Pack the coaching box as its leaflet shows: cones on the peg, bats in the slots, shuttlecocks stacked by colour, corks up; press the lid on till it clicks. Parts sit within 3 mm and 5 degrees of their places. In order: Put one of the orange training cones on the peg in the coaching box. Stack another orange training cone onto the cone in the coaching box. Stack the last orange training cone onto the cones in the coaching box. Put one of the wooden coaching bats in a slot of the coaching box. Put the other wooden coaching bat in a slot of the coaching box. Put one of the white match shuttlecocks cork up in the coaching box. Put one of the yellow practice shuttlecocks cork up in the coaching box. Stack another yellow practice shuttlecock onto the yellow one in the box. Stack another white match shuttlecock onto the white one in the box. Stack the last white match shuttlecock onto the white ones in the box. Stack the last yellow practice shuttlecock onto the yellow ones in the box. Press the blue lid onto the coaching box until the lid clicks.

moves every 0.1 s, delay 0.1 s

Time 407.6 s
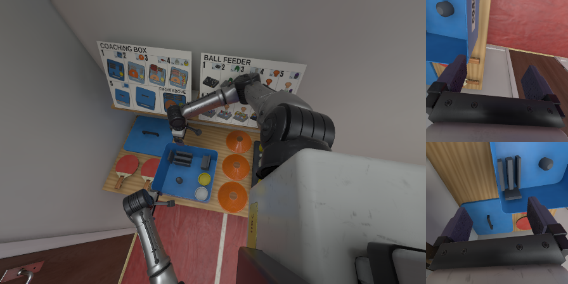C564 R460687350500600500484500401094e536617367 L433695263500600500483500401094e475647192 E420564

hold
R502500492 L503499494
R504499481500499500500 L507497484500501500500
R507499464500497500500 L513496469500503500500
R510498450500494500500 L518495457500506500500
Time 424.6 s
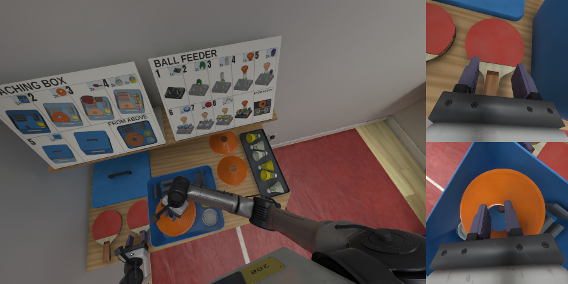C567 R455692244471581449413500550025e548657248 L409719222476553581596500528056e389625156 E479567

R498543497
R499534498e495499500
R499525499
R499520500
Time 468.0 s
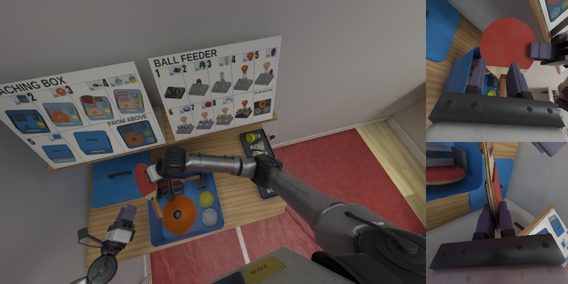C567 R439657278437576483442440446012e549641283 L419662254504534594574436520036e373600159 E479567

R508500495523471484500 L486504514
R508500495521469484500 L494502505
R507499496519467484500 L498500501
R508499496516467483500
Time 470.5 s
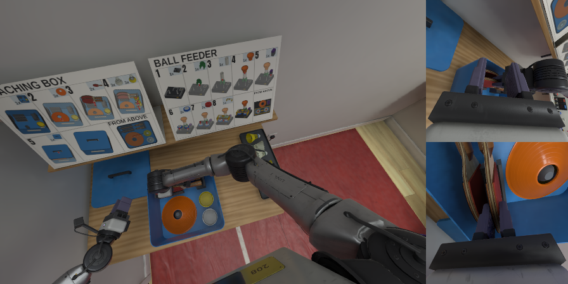C567 R448698274500600500524500403012e525629287 L414663259504534594574436520036e373601161 E479567

R500509500
R500507500500500500510
R500504500500500500507
hold
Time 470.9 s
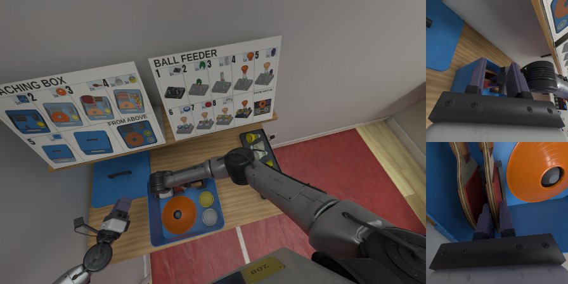C567 R448702274500600500524500403012e525630285 L414663259504534594574436520036e373601161 E479567

hold
hold
hold
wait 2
R500488500 L509495503
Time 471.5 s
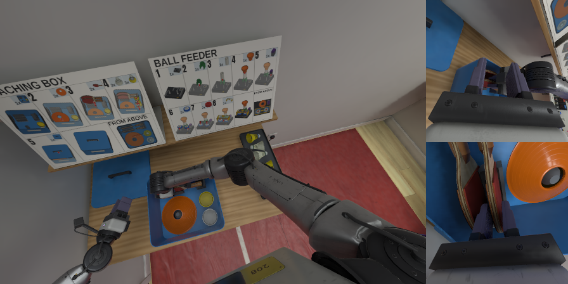C567 R448703274500600500524500403019e525630284 L414663259504534594574436520036e373601161 E479567

R501475500e503490513 L520490507e500507508
R504462502500501500500e506486519 L533483513
R510456502500503499500e512486521 L541478517
R525461501500506499500e526491523 L546476517
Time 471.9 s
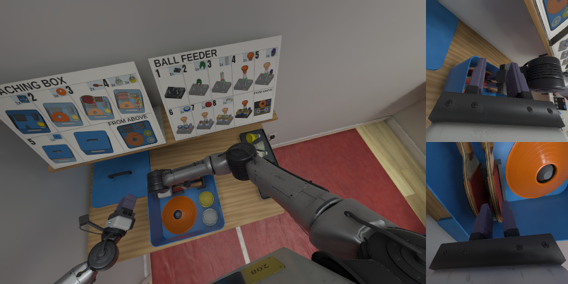C567 R448693274500600500523500403019e526627289 L422659262504534594574436520036e373604164 E479567

R542473502500510500500e540498522 L543477516
R555487503500515500500 L534482512
R560496502499519500500 L523488508
R561501501499520499500 L511494503
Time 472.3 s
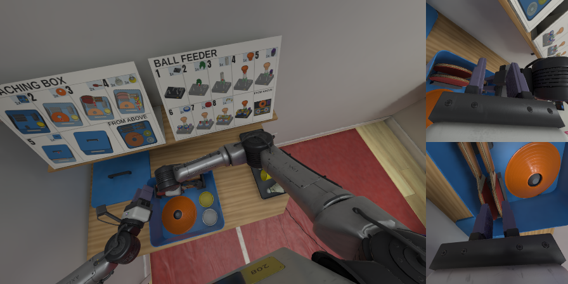C567 R464681275500600501509501400019e542625298 L439649269504534594574436520036e377615173 E479567

R562502503500520499500
R561503503500520500500
R561503503499520500500e562499497
R562502502499520499500
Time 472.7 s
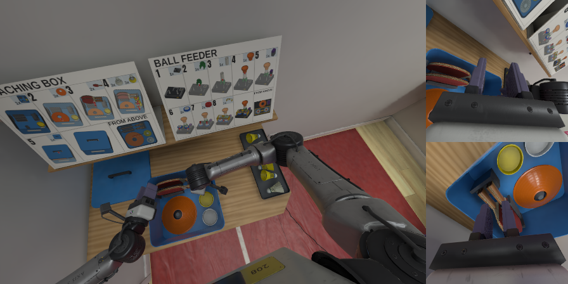C567 R490681276499600500479500402019e569628300 L442648269504534594574436520036e378617175 E479567

R561501503500520499500
R561502502500520500500
R560502503500519500500
R559502503500515499500
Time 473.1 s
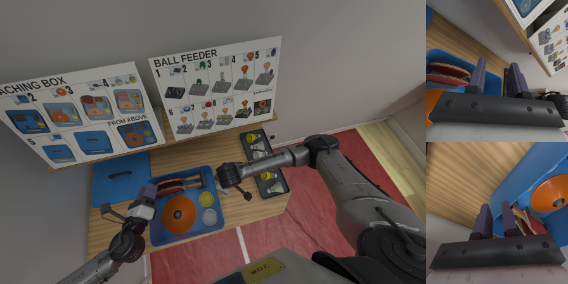C567 R517681277499600500451500413019e596626296 L442648269504534594574436520036e378617175 E479567

R554501503500510499500
R541501502500506500500e538478489
R527501501
R513500501
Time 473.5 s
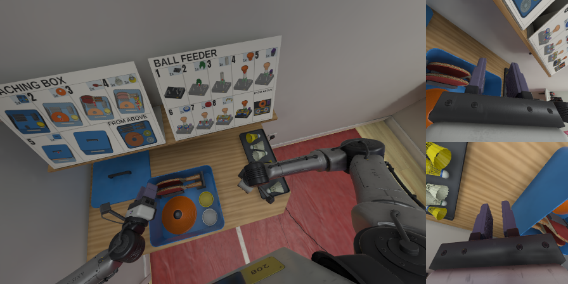C567 R540682278500600500437500422019e618617289 L442648269504534594574435520036e378617175 E479567

R504500500
hold
hold
R500501500 L500501500
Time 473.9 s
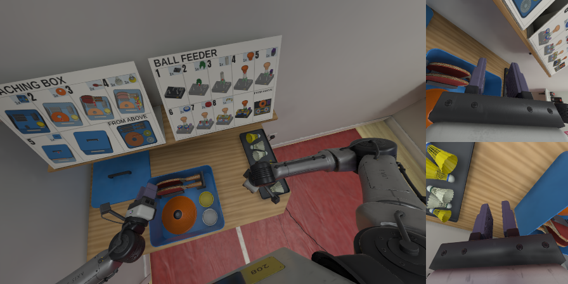C567 R543682278500600500437500422019e621614288 L442648269504534594574436520036e378617175 E479567

R500505500e499504500 L500505500e500504500
R500512500e499512500 L500512500e500511500
R500519500e499519500 L501519500e500519500
R500525500e499523500 L501525500e501523500
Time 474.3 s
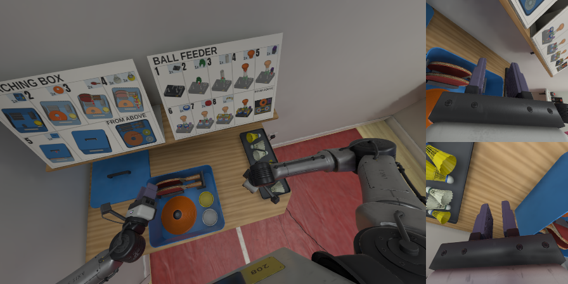C567 R543683278500600500437500422019e621613288 L442649270504534594574436520036e378616175 E479567

R500526500e499524499 L500526500e501523499
R500523500e499522499 L500523500e500521499
R500519500e500520500 L500519500e500520500
R500519500e500520501 L500519501e500520500
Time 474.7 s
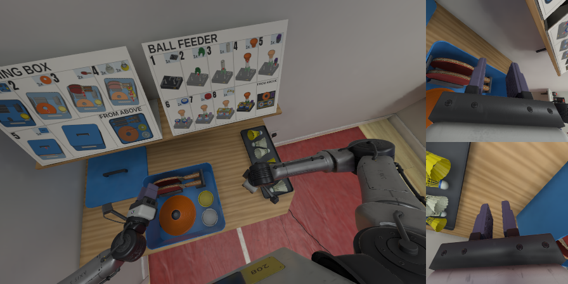C567 R543684278500600500437500422019e621614288 L442650269504534594574436520036e379617174 E479567

R500520500e500521500 L500520500e500520500
R500518500e500520500 L500518500e499519500
R500511500e501515501 L500510500e498514501
hold
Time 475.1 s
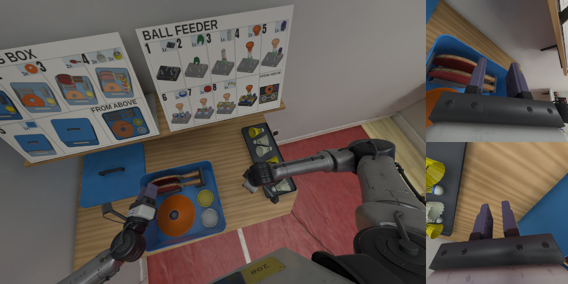C567 R543683278500600500437500422019e621614288 L442649270504534594574436520036e378617175 E479567

hold
R500500500
hold
hold
R501500500 L501501500 B500501500
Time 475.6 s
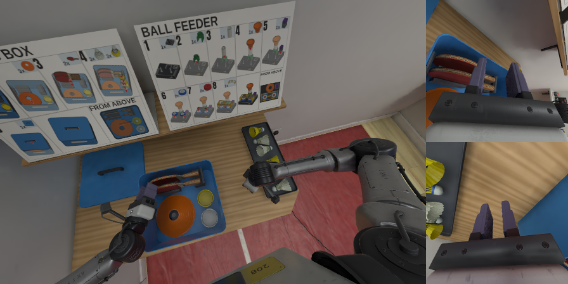C567 R543682278500600500437500422019e621615288 L442648270504534594574436520036e378617175 E479567

R504500501 L504501501 B500503500
R507500502 L507500502 B501507500
R510500503 L510500503 B501510500
R511500504 L511500503 B501512500
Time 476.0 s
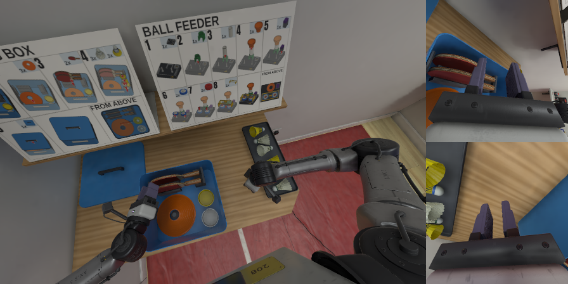C567 R545682279500600500437500422019e623613287 L444648270504534594574436520036e379619176 E479567

R512501502 L512500502 B502513500
R513501503 L512500503 B502513500
R511500504 L511500504 B501512500
R510500502 L510500502 B500510500
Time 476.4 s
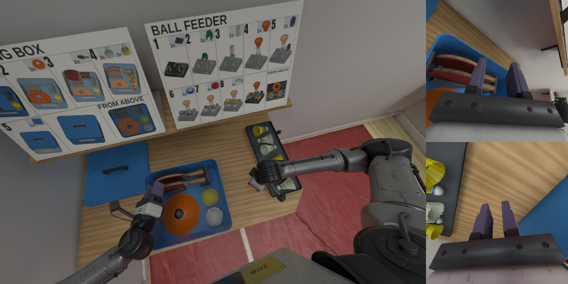C567 R550682280500600500437500422019e627610286 L449648271504534594574436520036e382624178 E479567

R507500501 L507500501 B501506500
L503500501 B501503500
hold
hold
